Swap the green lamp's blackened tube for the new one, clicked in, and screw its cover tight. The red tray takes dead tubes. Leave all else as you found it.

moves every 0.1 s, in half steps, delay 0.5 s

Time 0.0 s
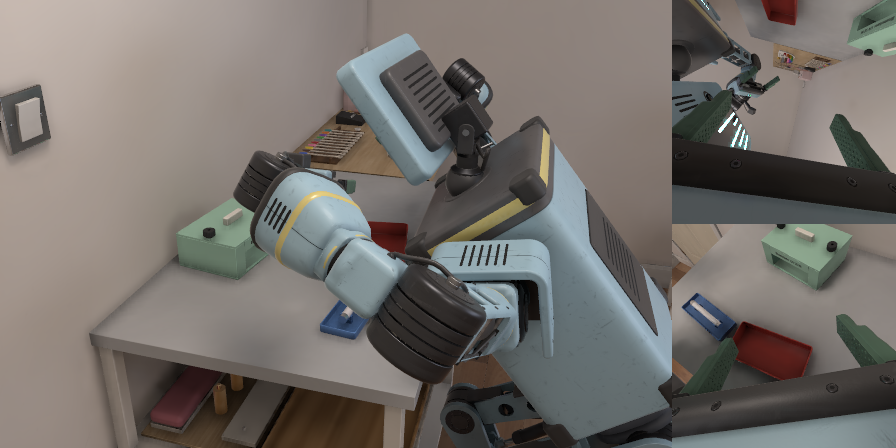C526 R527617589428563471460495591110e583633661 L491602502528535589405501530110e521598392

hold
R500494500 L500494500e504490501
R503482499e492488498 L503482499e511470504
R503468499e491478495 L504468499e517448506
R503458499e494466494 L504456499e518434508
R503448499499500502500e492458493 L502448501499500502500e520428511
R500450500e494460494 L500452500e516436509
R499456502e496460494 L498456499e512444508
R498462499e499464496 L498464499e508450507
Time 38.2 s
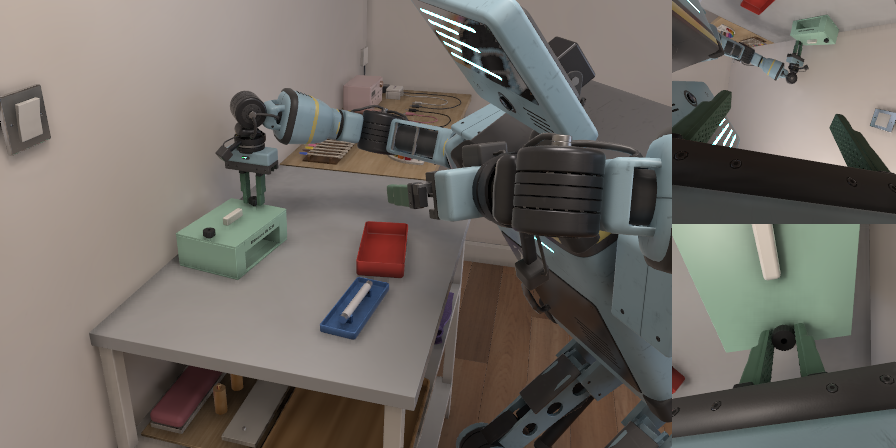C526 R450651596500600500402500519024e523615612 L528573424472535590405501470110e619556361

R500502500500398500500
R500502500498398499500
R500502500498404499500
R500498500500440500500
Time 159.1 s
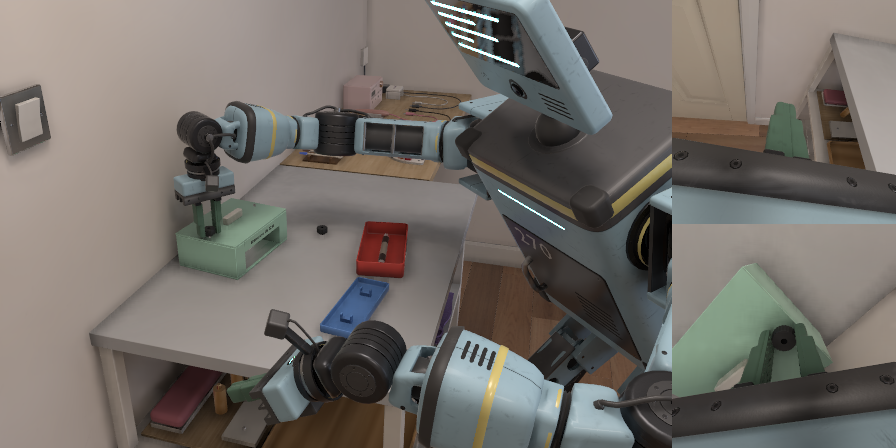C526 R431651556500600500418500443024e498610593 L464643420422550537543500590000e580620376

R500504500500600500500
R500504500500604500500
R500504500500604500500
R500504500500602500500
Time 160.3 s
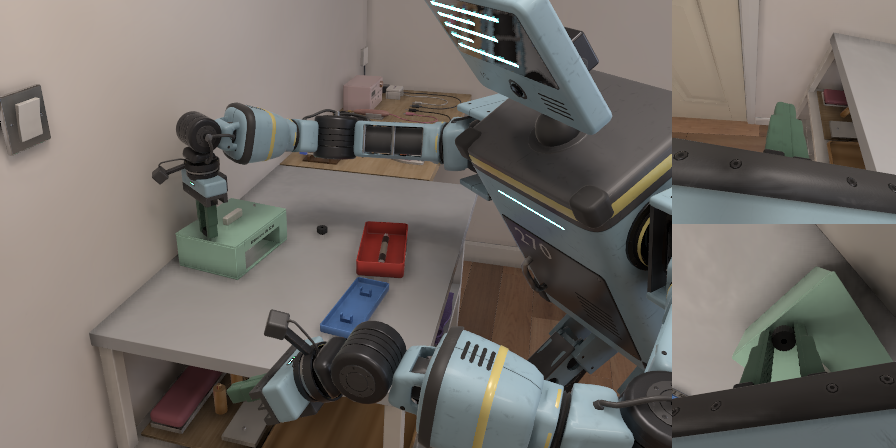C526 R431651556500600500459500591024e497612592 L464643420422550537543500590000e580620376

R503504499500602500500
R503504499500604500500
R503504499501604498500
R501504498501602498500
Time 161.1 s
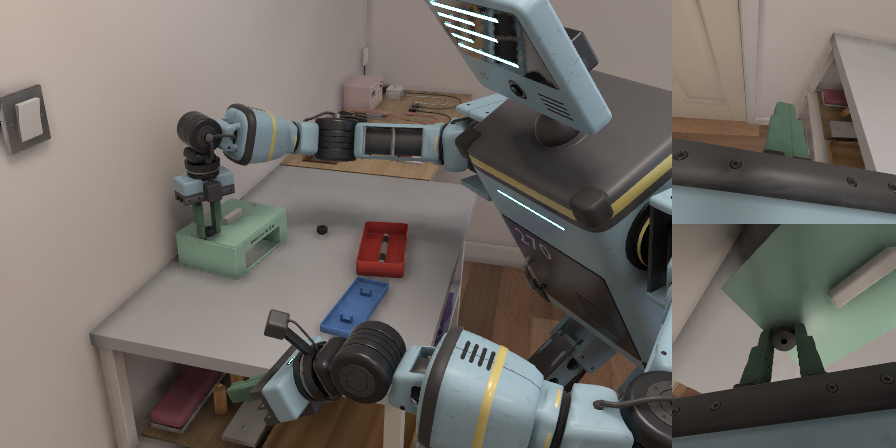C526 R431651556499600500585501553024e497613592 L464643420422550537543500590000e580620376

R501500498501560498500
R501496498500522500500
hold
hold
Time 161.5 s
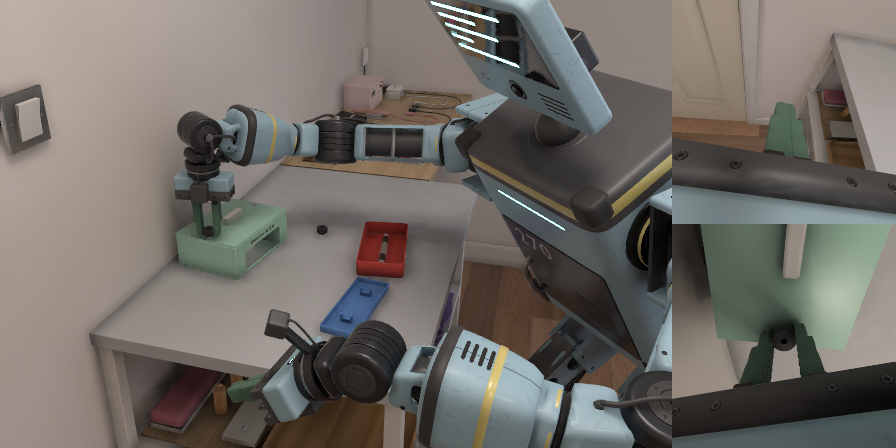C526 R431651556499600500598500479024e497614591 L464643420422550537543500590000e580620376

hold
R500498500500488500510
R500500500500472500508
R499502502501440498500
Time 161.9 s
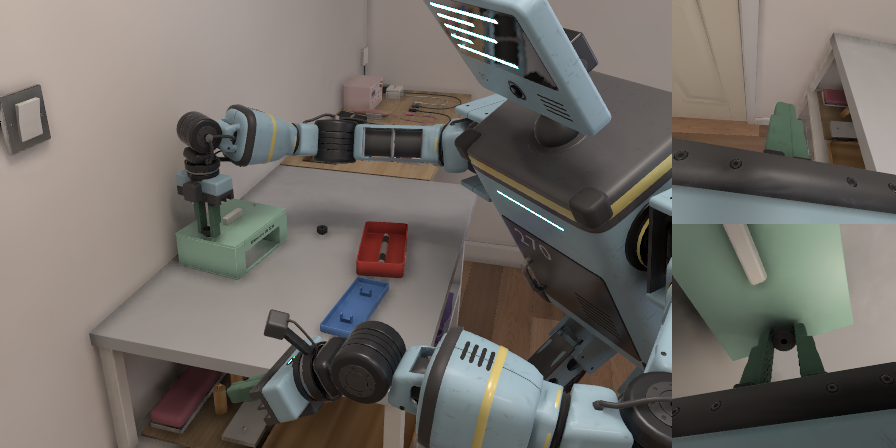C526 R431651556500600500584500445024e497614591 L464643420422550537543500590000e580621376

R499502502501408498500
R500500500498394499500
R500500500498390499500
R500500500500390500500
R500500500500390500500
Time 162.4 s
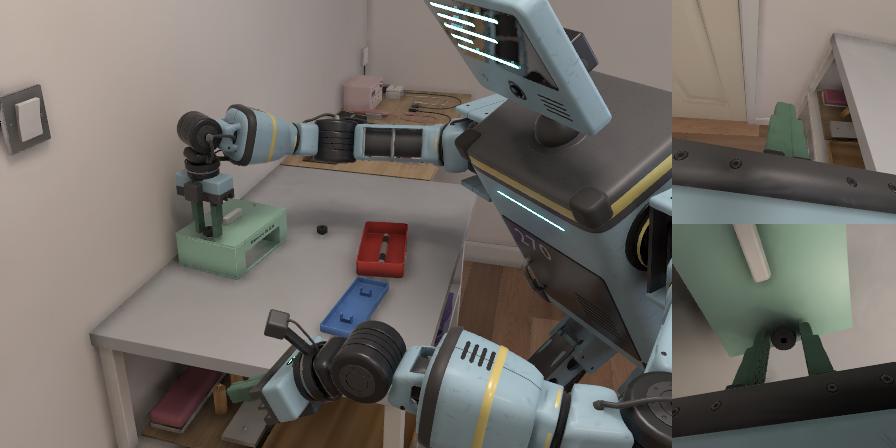C526 R431651556499600500589500454032e497614591 L464643420422550537543500591000e580621376

R500500500500390500500
R500500500500390500500
R500500500500390500500
R500500500500390500500
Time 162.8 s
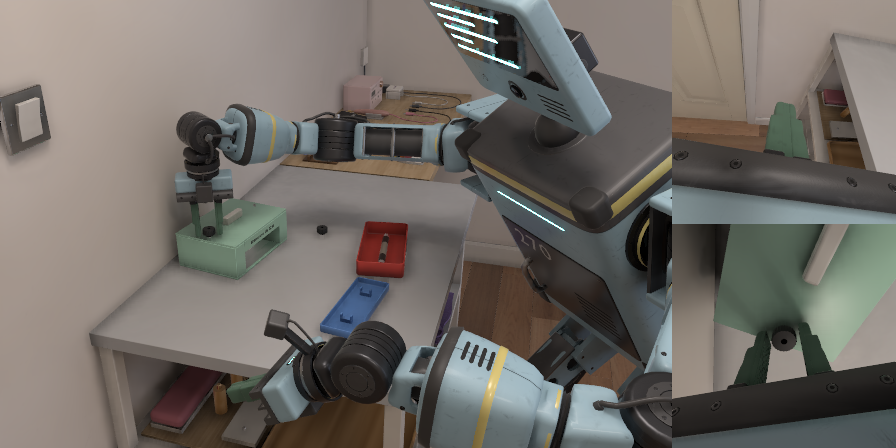C526 R431652556500600500596500527032e497613592 L464643420422550537543500590000e580621376

R500500500500392500500
R500500500501390498500
R500500500501390498500
R500500500498390499500
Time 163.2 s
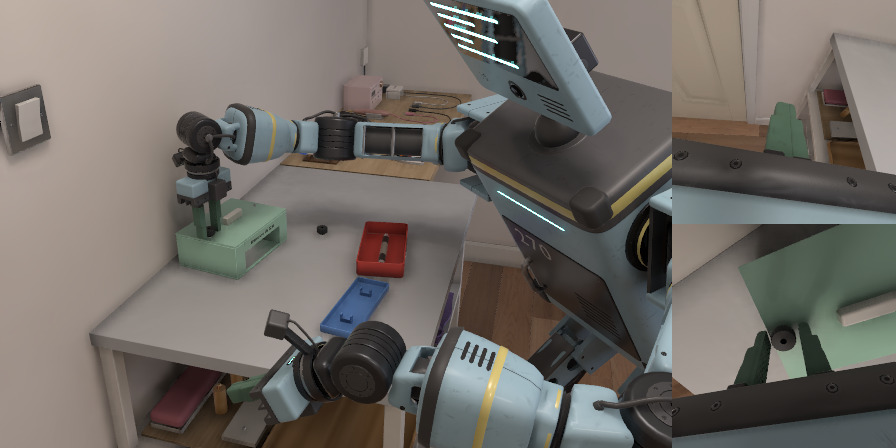C526 R431651556500600500544500590032e497612592 L464643420422550537543500590000e580621376

R500500500498390499500
R500500500500390500500
R500500500500392500500
R500500500500390500500
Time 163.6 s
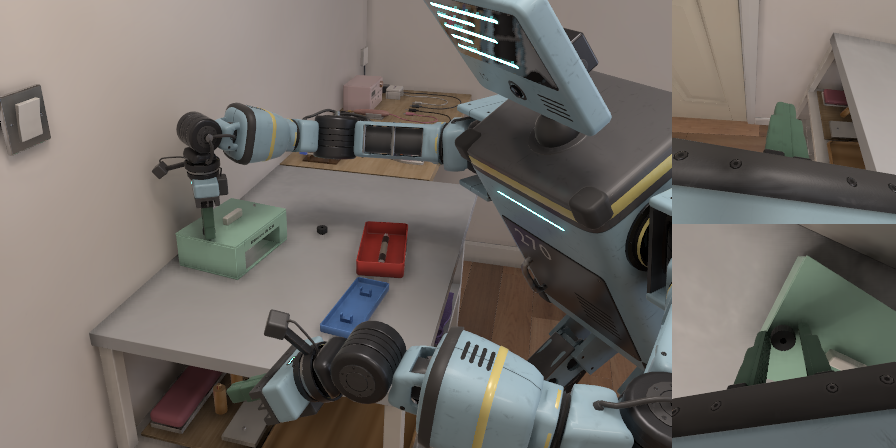C526 R431652556500600500464500593032e497611592 L464643420422550537543500590000e580621376

R500500500499390497500
R500500500499390497500
R500500500500390500500
R500500500500392500500
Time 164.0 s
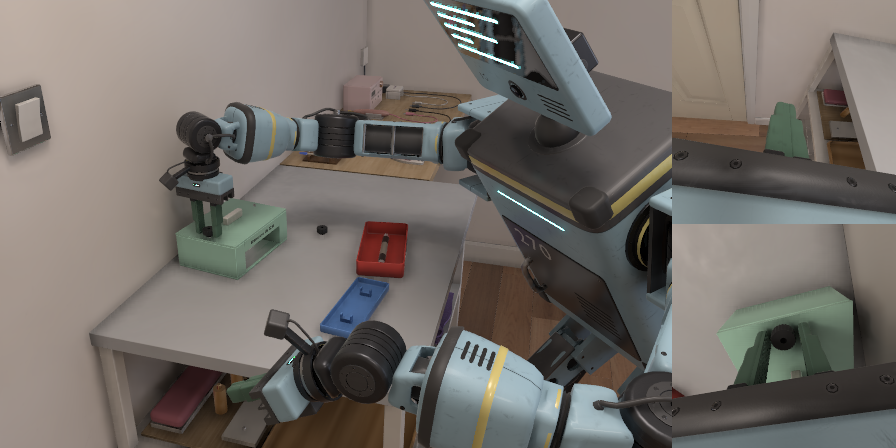C526 R431651556500600500407500536032e497611592 L464643420422550537543500590000e580621376

R500500500500392500500
R500500500498390499500
R500500500498390499500
R500500500500398500500
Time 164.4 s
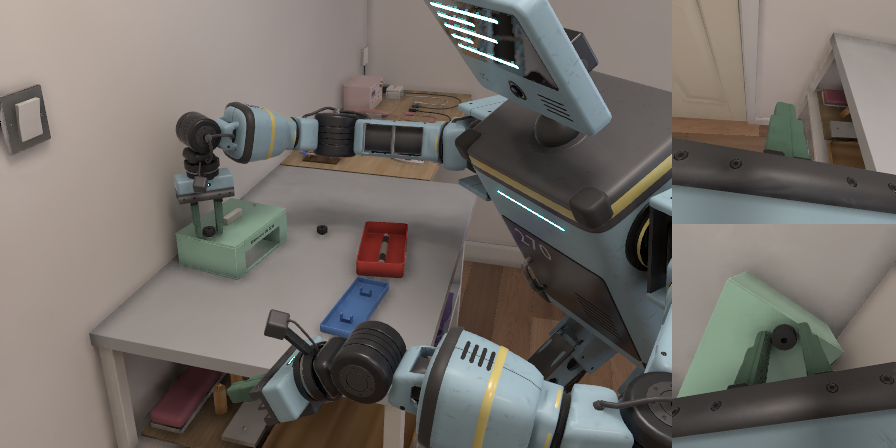C526 R431652556501600500411501455032e497610592 L464643420422550537543500590000e580621376

R500500500500436500500
hold
R499500502500496500500
hold
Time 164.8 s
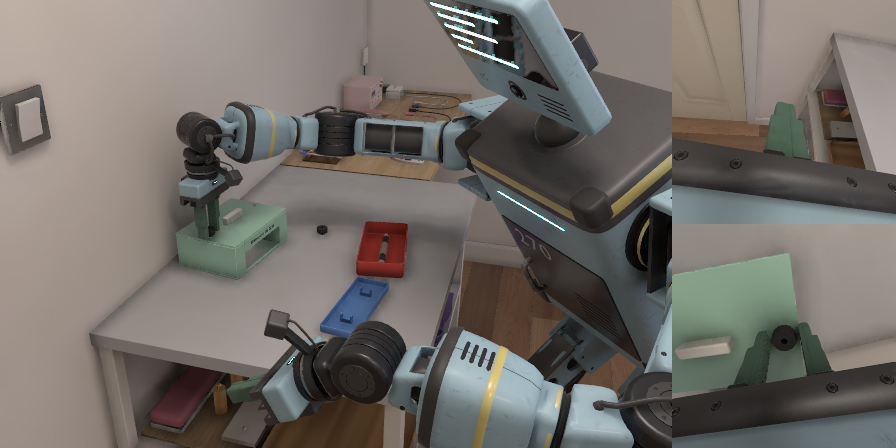C526 R431652556500600500472500404032e497610593 L464643420422550537543500590000e580621376

hold
R502500501500512500468
R502500501500530500500e499492502
R500502500503562499500
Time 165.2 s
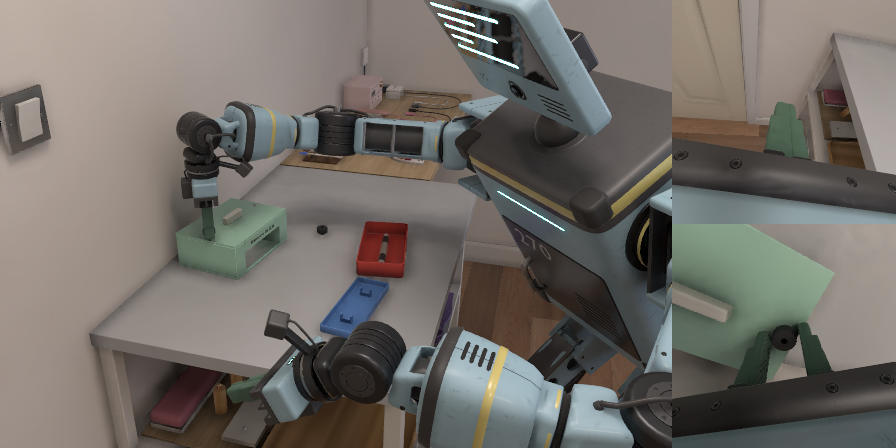C526 R431651556500600500521500402032e498610593 L464643420422550537543500590000e580621376

R500502500502592501500
R500502500500608500500
R499500502500610500500
R499500502502610501500
